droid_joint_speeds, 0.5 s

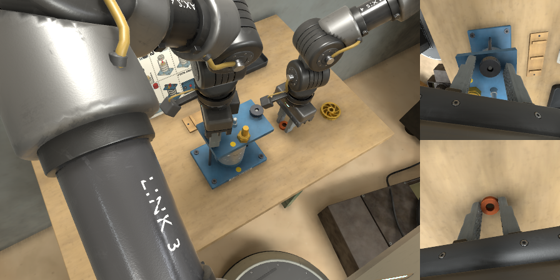R joints 90 22 -124 100 -56 -6 77, 486 -190 15, 0 0 -100, 100 0 0, 27. L joints 116 2 -127 105 -49 17 -99, 480 58 182, 0 0 -100, 94 -34 0, 44. Torso joints 786. Camera 200 243 739, 41 -27 -87, -50 -87 3

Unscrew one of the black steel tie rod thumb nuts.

[0.00, 0.00, 0.00, 0.00, 0.00, 0.00, 0.00, 0.60, 0.00, 0.00, 0.00, 0.00, 0.00, 0.00, 0.00, 0.84, 0.000]
